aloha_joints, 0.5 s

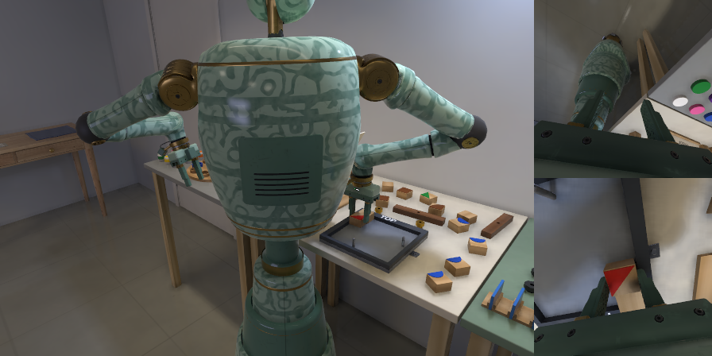R joints 6 65 -63 134 54 -89 141, 169 -264 46, 0 0 -100, 71 70 0, 43. L joints 24 68 -43 115 111 -94 -56, 308 305 142, -16 -30 -94, 87 -50 0, 58. Torso joints 451. Base. Camera -876 17 628, 92 2 -38, 0 -100 -4
[0.413, 1.191, -0.745, 2.007, 1.936, -1.642, -0.981, 0.53, 0.107, 1.128, -1.108, 2.336, 0.941, -1.548, 2.465, 0.39, 0.451, 0.000, 0.000, 0.000]

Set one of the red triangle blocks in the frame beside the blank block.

[0.412, 1.192, -0.744, 2.008, 1.936, -1.641, -0.982, 0.53, 0.120, 1.103, -1.107, 2.299, 0.953, -1.552, 2.448, 0.50, 0.451, 0.000, 0.000, 0.000]
